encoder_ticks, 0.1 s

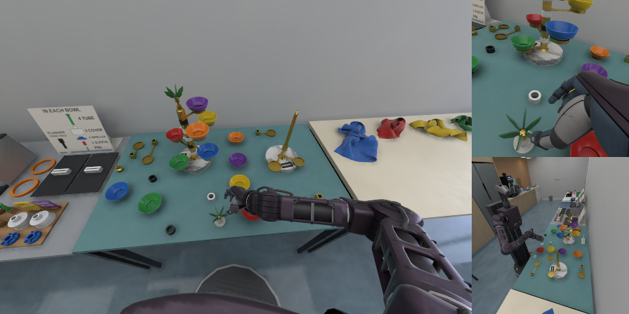R joints 56 33 -92 126 24 -57 95, 353 83 122, -22 48 -85, 94 33 -6, 30, tips 12 10 104, 13 69 105, 5 36 62, -8 34 55, -18 33 50. Torso joints 673. Base. Head 10 49. Camera 127 11 650, 64 11 -76, 17 -99 0
2683,2419,998,3480,2320,1403,3134,30,12,10,104,13,69,105,5,36,62,-8,34,55,-18,33,50,673,0,0,2048,2158,2609

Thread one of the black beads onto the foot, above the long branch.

2702,2286,968,3412,2338,1420,3092,30,12,10,104,13,69,105,5,36,62,-8,34,56,-18,33,50,672,0,0,2048,2157,2609
